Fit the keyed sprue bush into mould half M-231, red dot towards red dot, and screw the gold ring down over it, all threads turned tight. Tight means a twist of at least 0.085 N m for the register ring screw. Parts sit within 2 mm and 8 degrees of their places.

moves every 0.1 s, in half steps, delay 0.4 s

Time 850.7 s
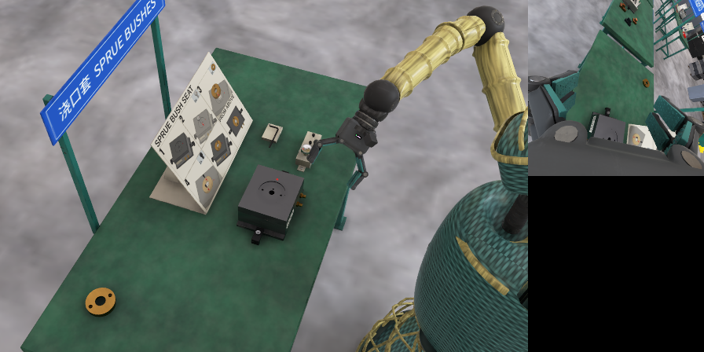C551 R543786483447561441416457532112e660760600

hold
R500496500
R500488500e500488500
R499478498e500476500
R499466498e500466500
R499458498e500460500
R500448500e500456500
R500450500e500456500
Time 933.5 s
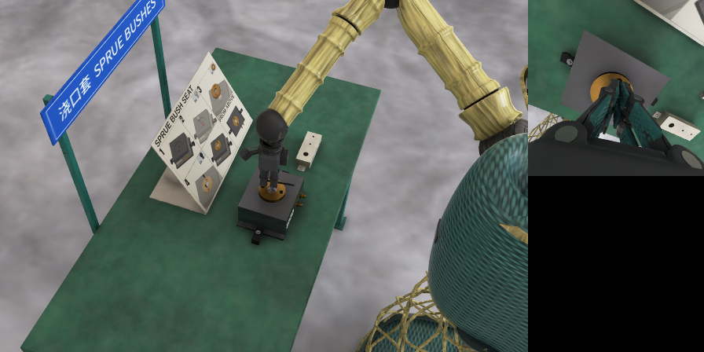C551 R506836515500600499535501594004e583717585

R484500493501606502500e484464456
R483500498501608502500e485462453
R482500501501610502500
R482500505501614502500
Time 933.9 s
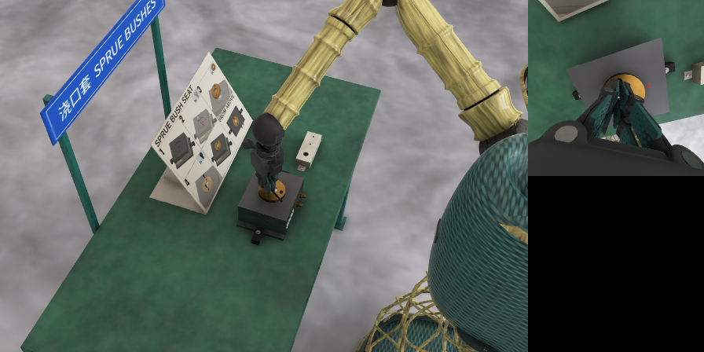C551 R504836513500600500587500550004e581712579

R484500509501616502500e487456441
R486500512503618501500e489458440
R488500516503618501500e488458433
R494500517503616501500e489456428
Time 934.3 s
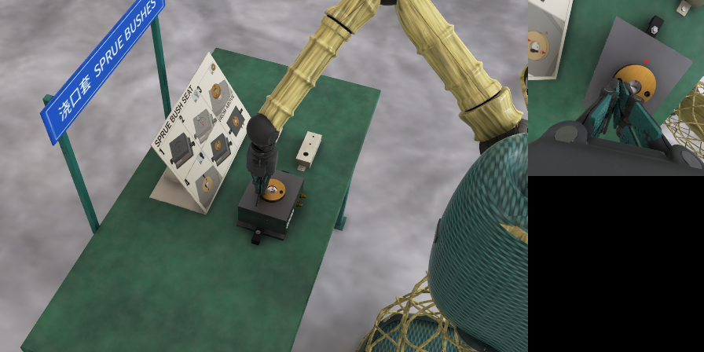C551 R501836513500600499595499470004e577704569

R496500518503616501500e490456425
R499500519502616499500e490460421
R504500519502618499500e491462418
R510500517504618500500e493464414
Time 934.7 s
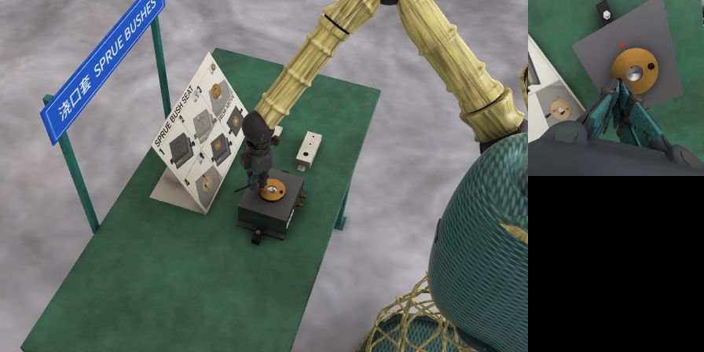C551 R498836516500600499526499403004e574693553

R512500514504616500500e491466411
R514500513503616498500
R517500509502616499500
R519500505502616499500
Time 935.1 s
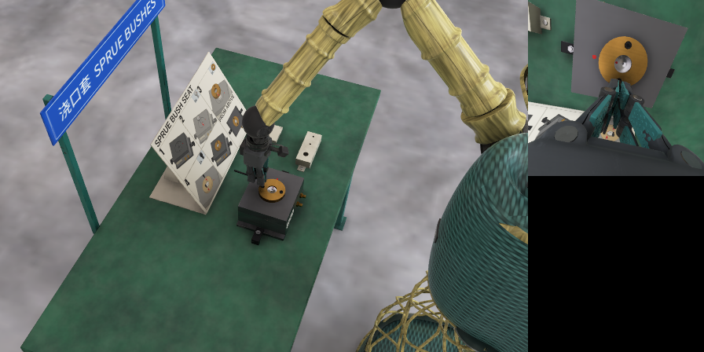C551 R498837519500600498450498413004e573687542

R519500501503612498500e492486408
R515500498503598498500
R512498498502576499500
R506494499502540499500
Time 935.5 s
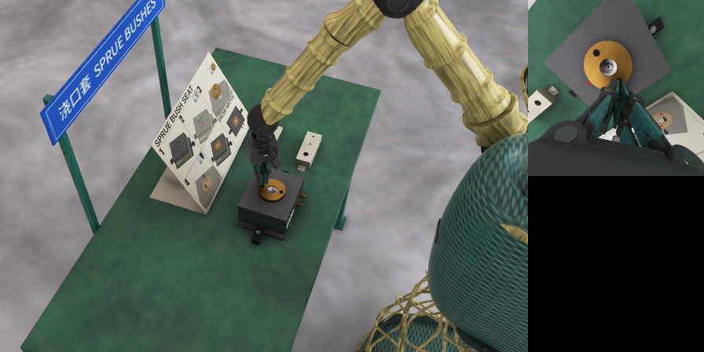C551 R501837521499600498401499484004e572681524

R503490501502512499500
R501490502
R500492500500494500500
R497496499500472500500
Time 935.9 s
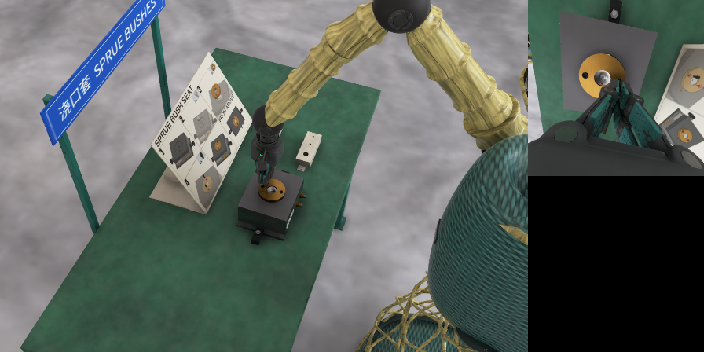C551 R504836521499600500413500548004e571679507

R492500502499446498500
R488502502499416498500e504508569
R484500500500392500500e506512584
R480498497500384500500e507516586
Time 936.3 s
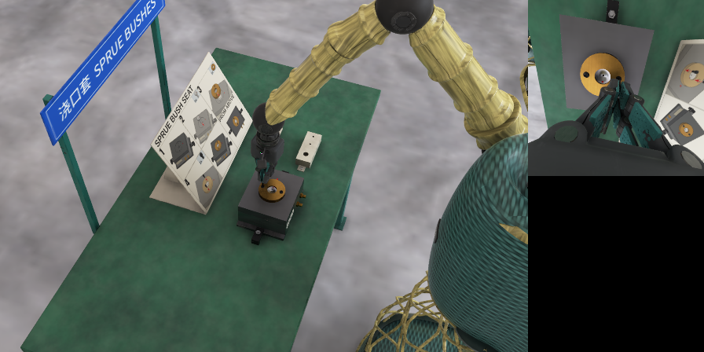C551 R504835521499600500409499541004e572678508

R482500492500384500500e507522586
R484500488500384500500
R488500486500382500500
R491500484500382500500
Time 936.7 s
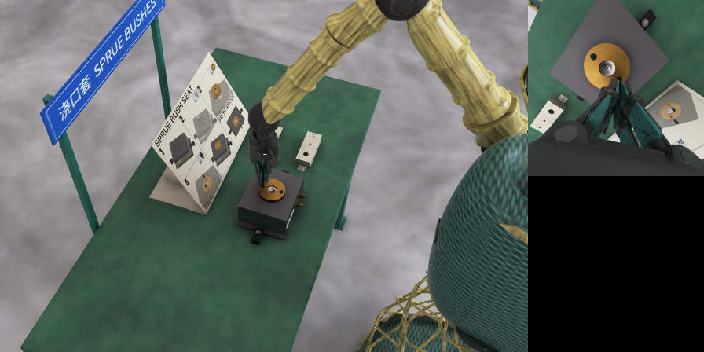C551 R501835521500600500402500479004e572679519

R495500482500384500500e507536581
R498500480499384498500
R501500481499384498500
R505500481500384500500e509542569
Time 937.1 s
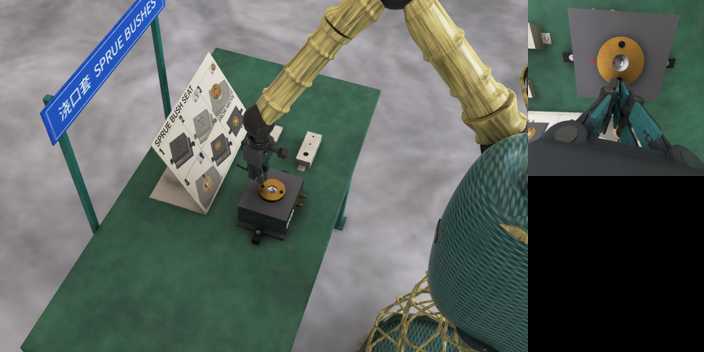C551 R498835519500600500465500406004e574686540

R511500482498384501500
R515500487498382501500
R516500491500384500500e512542558
R517500493500386500500e511544556
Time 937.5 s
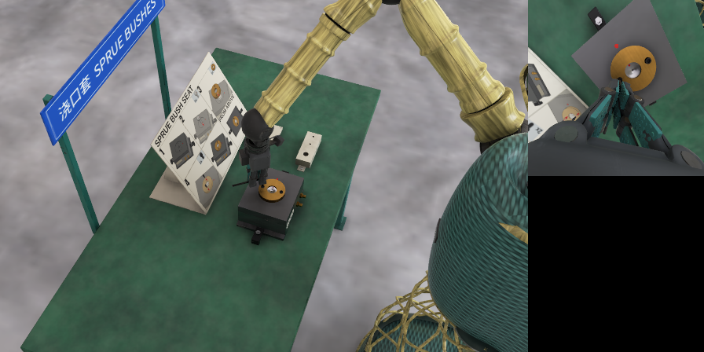C551 R498835515500600500550500413004e576695557

R518500495500388500500e512544553
R518500499500390500500e513540548
R518500504500392500500e517538546
R516500507500394500500e517536543
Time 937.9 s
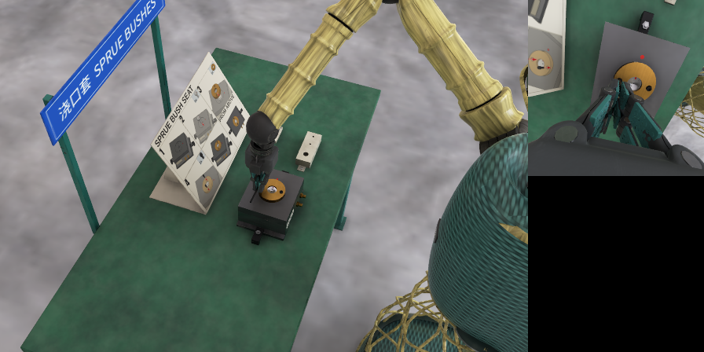C551 R501835513499600500596501473004e578701567

R512500509499394498500e515538540
R510500513501394497500e514538538
R508500514500396500500e515536535
R505500513500404500500e512530530
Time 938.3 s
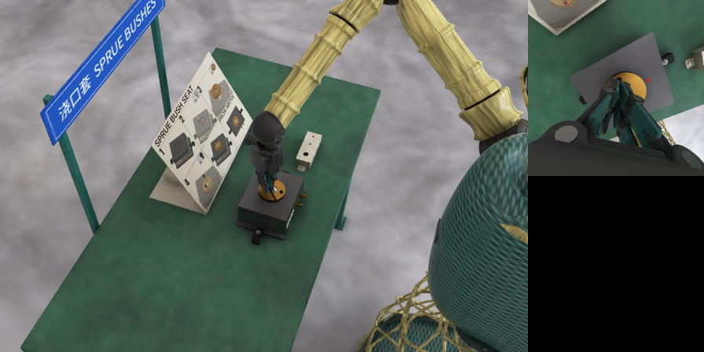C551 R505835513499600500579501561004e582712580

R501500511500422500500e510524522
R499500507500446500500e505518513
R500502504500472500500
R500504500
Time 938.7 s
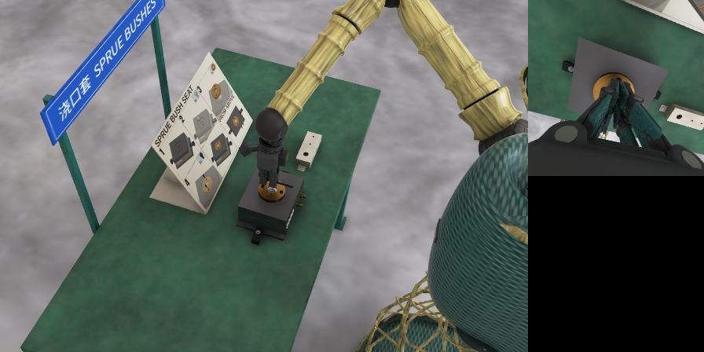C551 R507835517500600500514500599004e585719588

R501506497
R501506497502504499500
R501506497502508499500
R499504498500510500500
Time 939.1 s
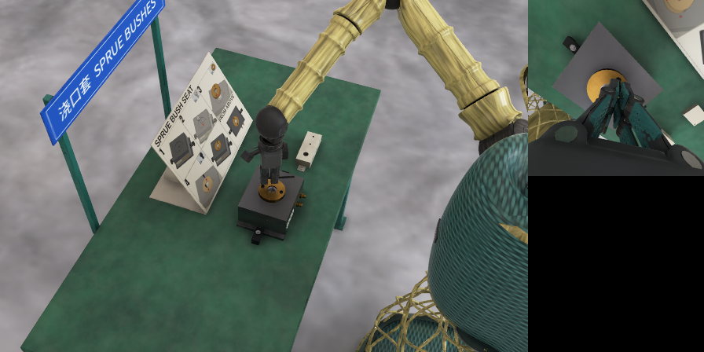C551 R507835518500600499489501599004e586722590

hold
R500500500
hold
hold
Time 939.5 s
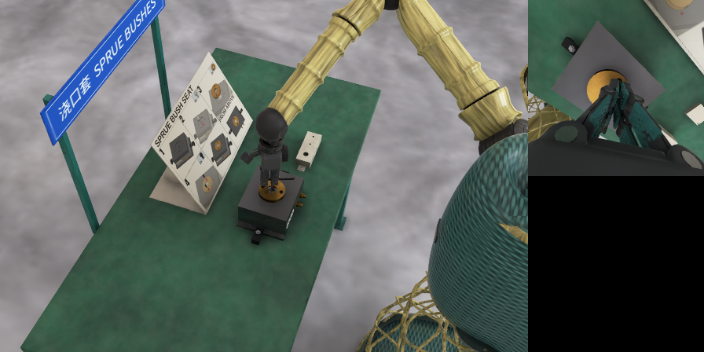C551 R507836517500600500494500600004e585722589

R500500496501524502500
R500500491501552502500e492486486
R498500488500578500500e488480479
R494500485500594500500e486472471
R492500486500602500500e485466465
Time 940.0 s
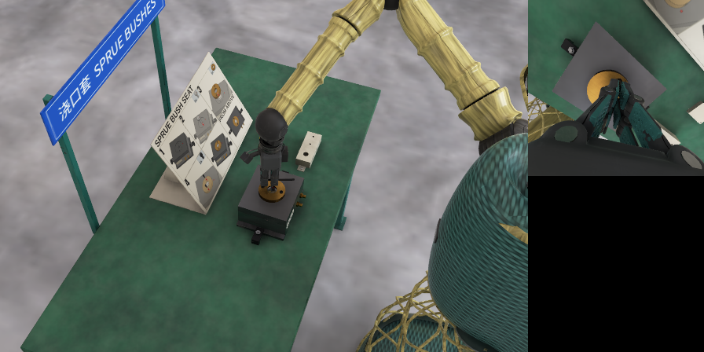C551 R507837517500600500496500600004e585721588

R489500488500604500500e484466463
R485500490500606500500e484468463
R484500493501608502500e484466459
R484500495501608502500e486462455
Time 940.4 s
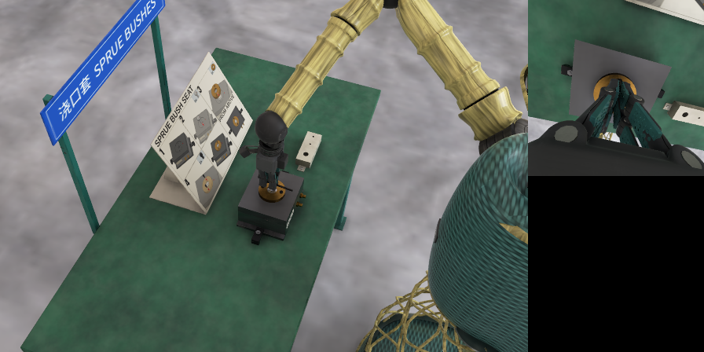C551 R506837515500600500546500589004e583717584

R484500500501608502500e485462453
R484500504501612502500e486460451
R483500507503614501500e487458445
R485500511503616501500
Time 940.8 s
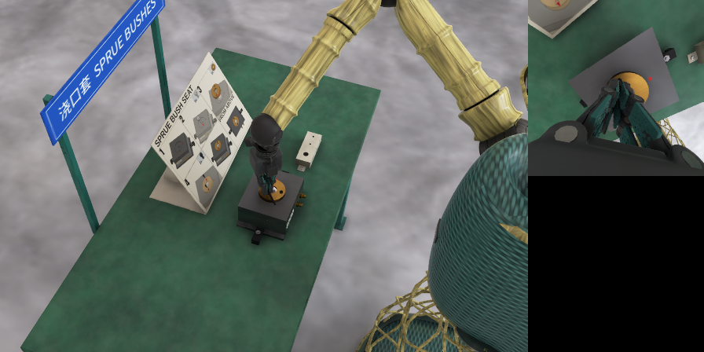C551 R503837513500600500596500528004e579710576

R487500514503616501500
R491500517503618501500e489456435
R495500519503618501500
R499500519503616501500
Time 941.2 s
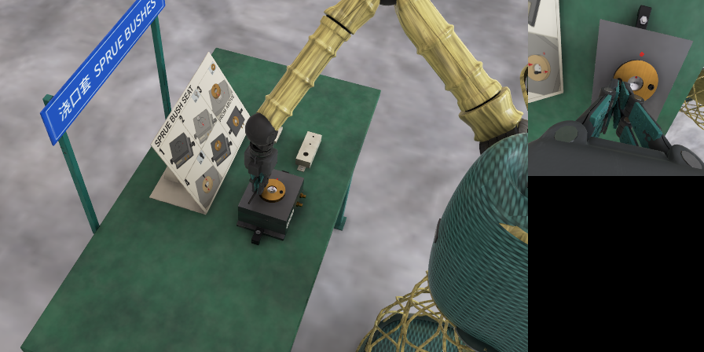C551 R500837513500600499585499447004e576702566

R504500519503616501500
R508500518502616499500e493462422
R512500516502616499500e493468422
R514500513503616498500e491468415
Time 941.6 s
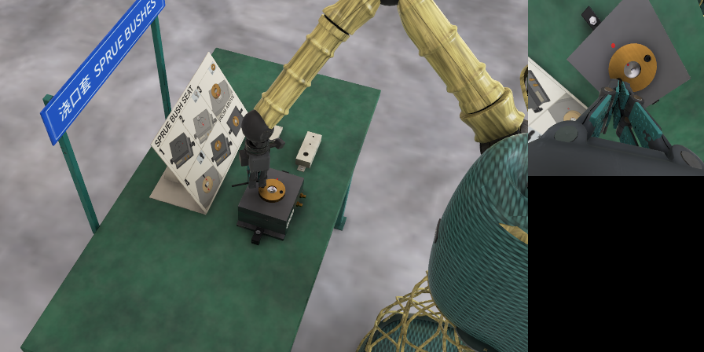C551 R497837517500600499501499400004e574691549

R517500509503618498500
R519500505503618498500
R520500503502616499500
R518500499502608499500e491486415
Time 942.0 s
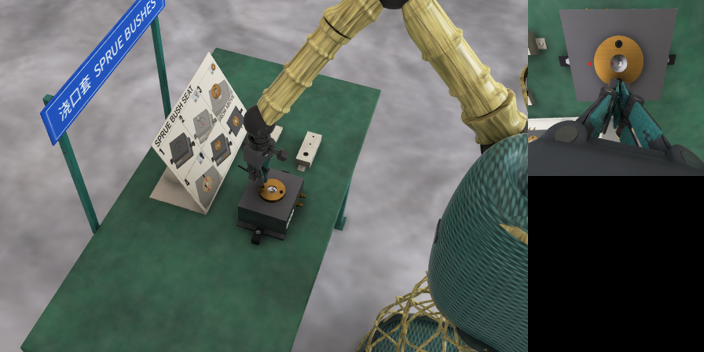C551 R499837520499600498423498436004e573684533

R514500497502586499500e493492430
R510498497501560497500e494496448
R503494498501530497500e499496470
R500490500
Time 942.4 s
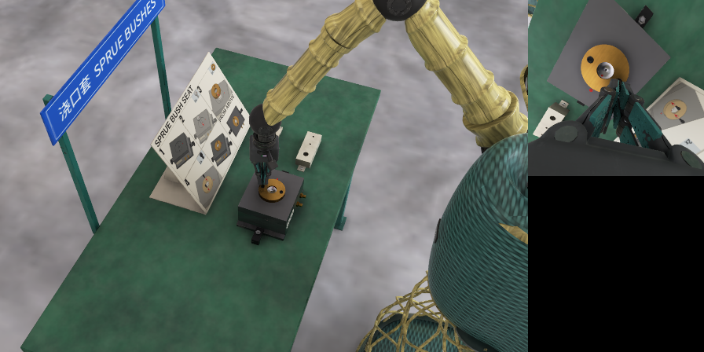C551 R503837521499600499402499519004e571679515

R501490502
R500492500501490502500
R497496499500468500500
R491498500502442499500
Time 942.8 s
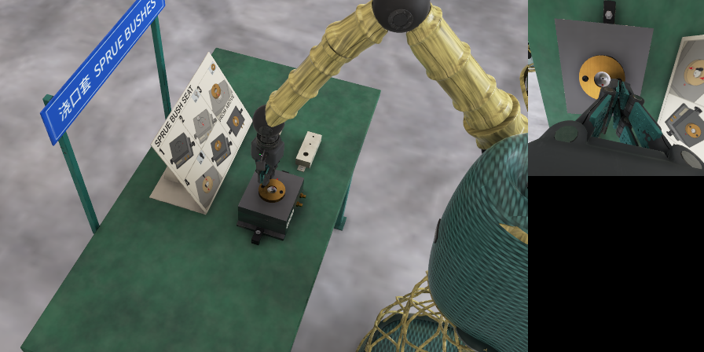C551 R504836520500600499416500554004e571678508

R487500505500414500500e504510569
R483500503499392498500e507514590
R481500499499384498500e508520592
R483502494500384500500e507524586
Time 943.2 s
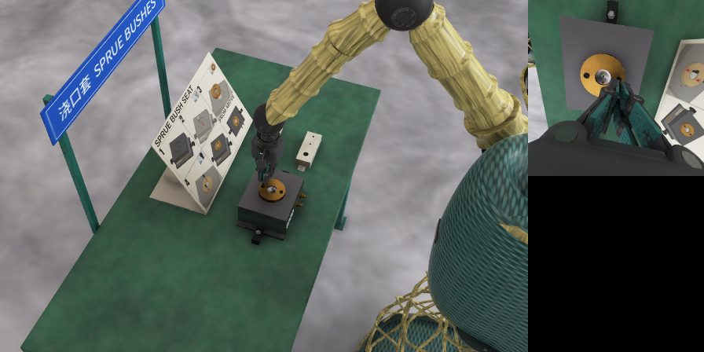C551 R504835521499600500408500539004e572678512

R484500488500384500500e508526583
R488498486500384500500
R489500485498384501500
R493500483498382501500e507538578
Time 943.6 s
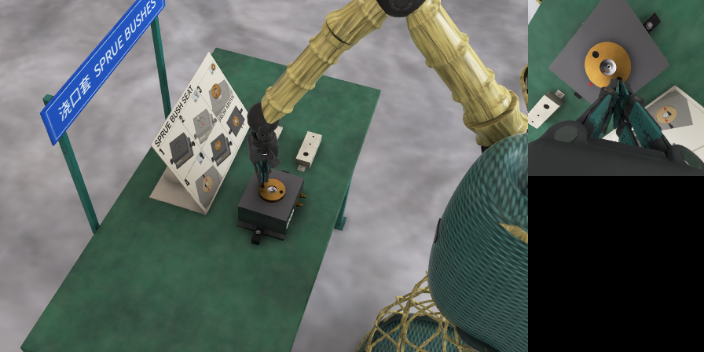C551 R500835521500600500408500461004e573682531

R498500480500382500500e505542575
R503500480500384500500e505542570
R505500481500384500500e507542565
R511500482500384500500e508544562
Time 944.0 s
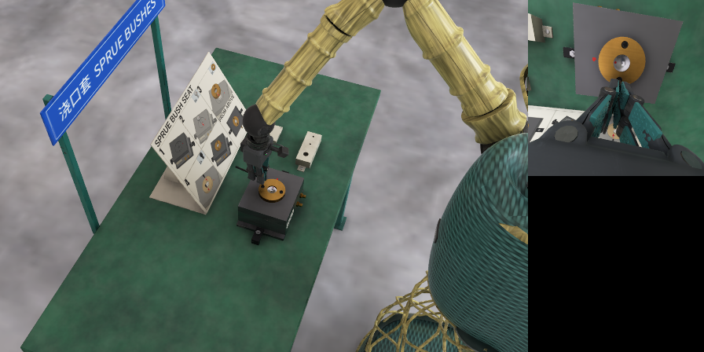C551 R498835519500600500462500408004e574687543

R513500486500384500500e510544559
R515500489500384500500e511544556
R517500493500386500500e512542553
R519500496500388500500e514540549
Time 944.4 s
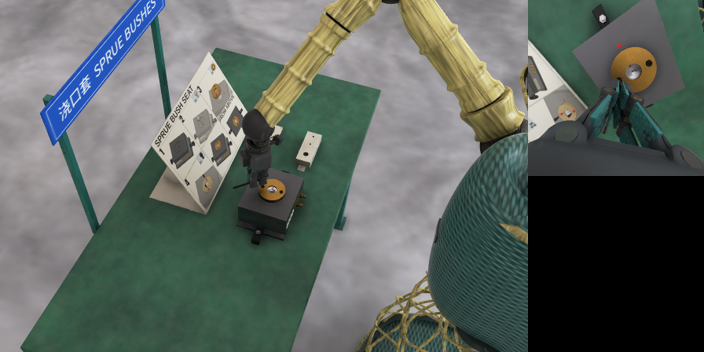C551 R498835514500600500557500418004e576698562

R518500499500390500500e515540547
R516500505500392500500e515538542
R516500507499394498500e513538539
R512500509499394498500e514538538
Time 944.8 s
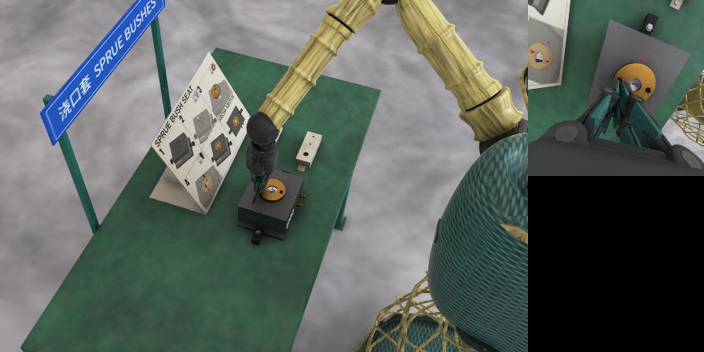C551 R502835512499600500600501491004e579707574

R510500510500394500500e515536535
R508500514500396500500e514534533
R505500513500406500500e515528531
R503500510500424500500e509524520
